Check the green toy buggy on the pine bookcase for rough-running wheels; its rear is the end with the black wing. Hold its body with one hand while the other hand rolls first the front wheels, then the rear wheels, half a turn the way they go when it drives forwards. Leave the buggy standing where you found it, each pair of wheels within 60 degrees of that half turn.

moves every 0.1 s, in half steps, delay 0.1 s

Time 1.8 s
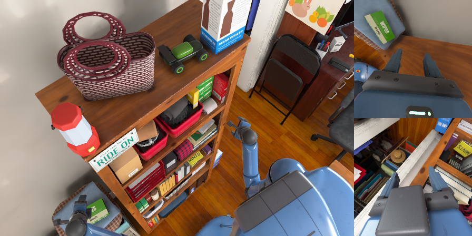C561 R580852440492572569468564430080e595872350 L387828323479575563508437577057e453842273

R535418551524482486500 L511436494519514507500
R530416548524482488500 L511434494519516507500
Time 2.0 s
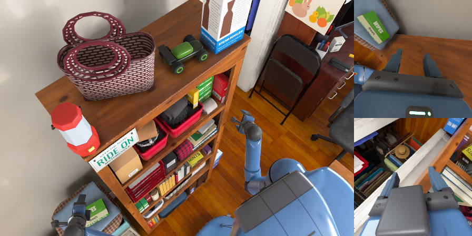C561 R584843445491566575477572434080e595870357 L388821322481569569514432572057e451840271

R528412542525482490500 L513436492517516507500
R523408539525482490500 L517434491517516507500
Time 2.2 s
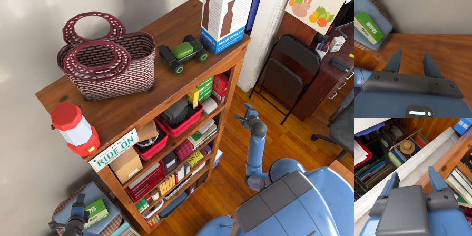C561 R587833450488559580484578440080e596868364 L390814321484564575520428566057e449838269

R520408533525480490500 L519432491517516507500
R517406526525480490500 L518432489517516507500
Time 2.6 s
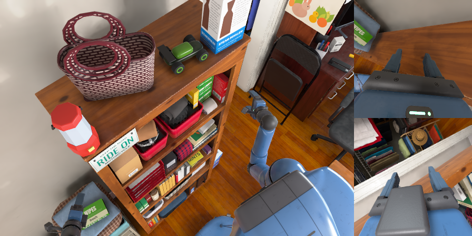C561 R590812456480545587499589454080e601861379 L394799319491553584532422553057e445833265

R506400509527482489500 L524432488515516507500
R503400504527480489500 L526432487515516507500
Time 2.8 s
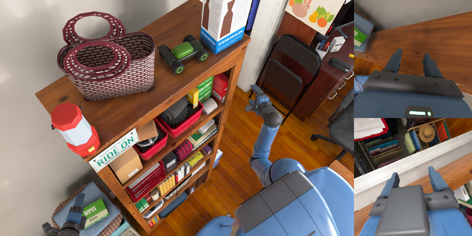C561 R591801458475537590506593463080e603856386 L397791318495548588537420546057e443830263

R501400496525480490500 L526432487513518506500
R498398490525482490500 L528430485513518506500
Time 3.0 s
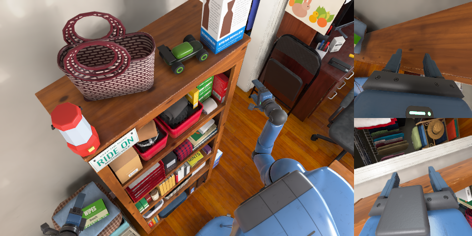C561 R591789457470530591513595473080e607851392 L399783316500543590542418539057e441826261

R493400485524482488500 L530432487514518508500
R490402479522482486500 L530432487514518508500
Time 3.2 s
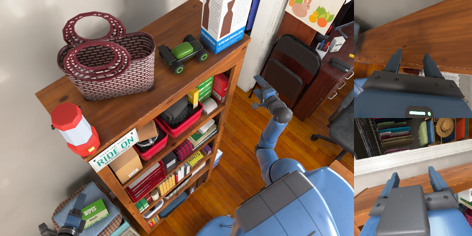C561 R590778456465523591519597483080e610844398 L403776315505539592547418532057e439823260

R487402474522482486500 L530432487511518506500
R484404468524482486500 L532432486511518506500
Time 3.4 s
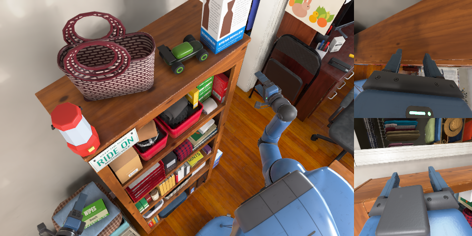C561 R589767453460517590525597493080e613837404 L406768313510535593551418525057e437819258

R482406465524484486500 L534434486511518506500
R479408461522484486500 L536434484511516506500
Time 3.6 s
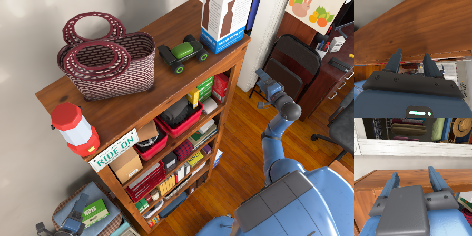C561 R587757449455511589531595503080e616829409 L410761312516531594555418518057e435814257

R476410457522484484500 L536434486513516506500
R474412454524486484500 L536436486514518508500
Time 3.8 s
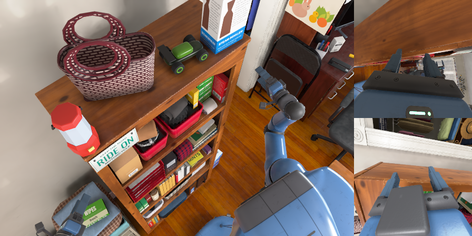C561 R584747444450507586536592513080e618820413 L414753310521527594558419511057e434811255

R471414450524486484500 L538436485512518508500
R467416447524486484500 L538436485511518506500
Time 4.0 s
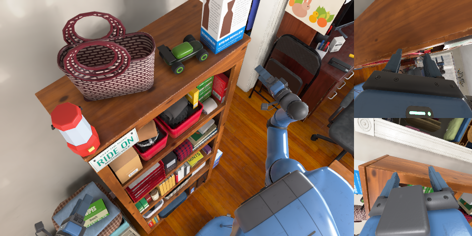C561 R581737439446503584541588523080e619810416 L418746309526524593561421503057e433806254

R464420445524486486500 L538436487511518506500
R462422444522486486500 L538436487511518506500
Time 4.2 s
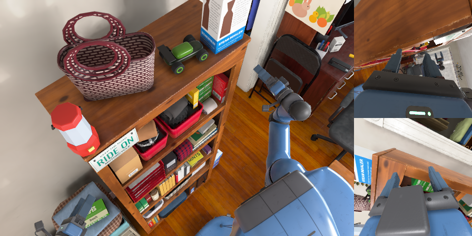C561 R577728433442499581545583533080e619801419 L423739307532521592563422496057e432802254

R460424442524486486500 L541436489511520506500
R455428441524484484500 L541436489511520506500
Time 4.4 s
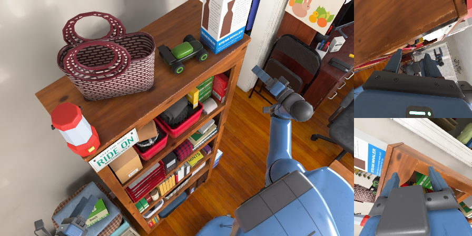C561 R572720426437495578547577543080e618791421 L427732306538518591564424488057e431797253

R451430441524484484500 L541436491512518508500
R452432443524486486500 L539438493512518508500
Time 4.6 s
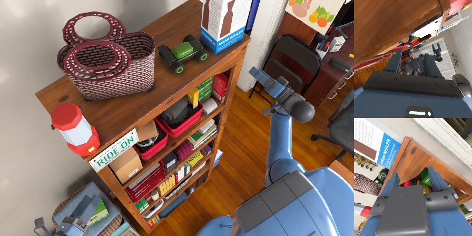C561 R567712420432493573549570552080e615782422 L432725305544515588565427480057e430792254

R448436444524484486500 L539438493513518506500
R444438449524482484500 L538438496513518506500
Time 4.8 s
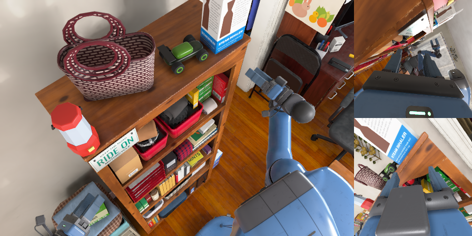C561 R561705414428490568550562561080e610773422 L436718304550512586565430472057e430787254

R441442453523482482500 L538436498513518506500
R440446458523482482500 L538436499513518506500
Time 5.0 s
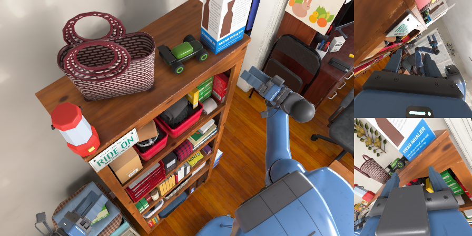C561 R555698408422490562549552570080e602766422 L440711304556510583565433464057e430782255

R437448466523482482500 L539436501514518508500
R433452477523482482500 L538438506514518508500
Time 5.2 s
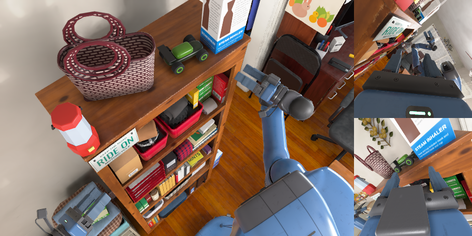C561 R548692404418490556547542578080e593761420 L445704304561507579564437456057e430776257

R429456488523484480500 L536438508513518506500
R427458498523484480500 L534438508515518506500
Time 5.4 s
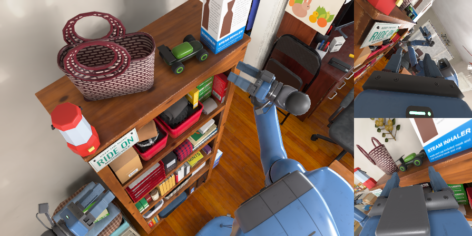C561 R540687403413492549545531584080e582758418 L449697304566505575562441449057e430771260

R422460509523486480500 L532440509515516506500
R419466522523490478500 L530444511513514506500
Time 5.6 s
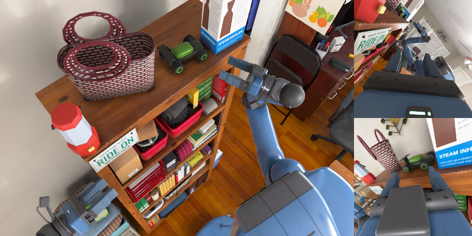C561 R531683404410495544542520589080e572755415 L452690306571503571560446441057e431766263

R424476531519496479500 L528452509511514506500
R435484537515500479500 L524460508509512505500
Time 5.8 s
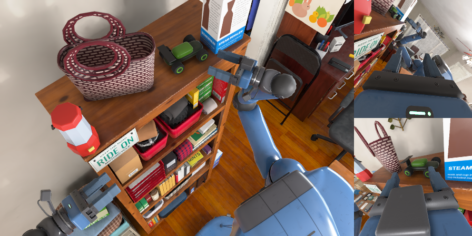C561 R522680407409500541541510591080e563753411 L455685307575502567558450436057e433761265

R453490534511502484500 L517470507507508503500
R470494525508502490500 L513478504506506501500
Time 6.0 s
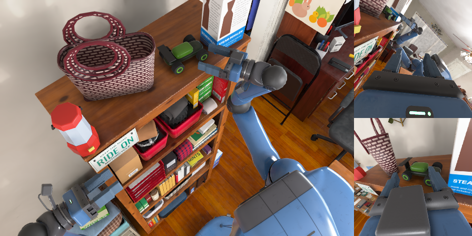C561 R516679411409505542542503591080e558752408 L457681308577501564557452433057e434758267

R486498515503502495500 L509488503
hold
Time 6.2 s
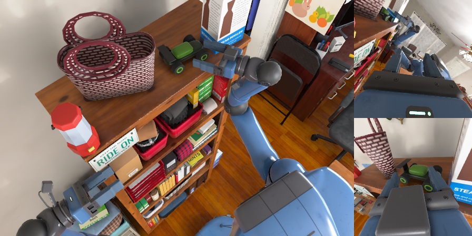C561 R514679413410506542542500591080e556752407 L458680308578500563556453431057e434757268

hold
hold
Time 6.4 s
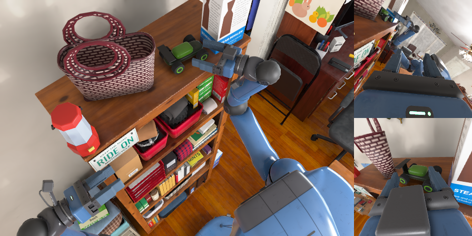C561 R514679413410506542543500591080e556752407 L458680308578500563556453431057e434757268

hold
hold
R493502509500502498500
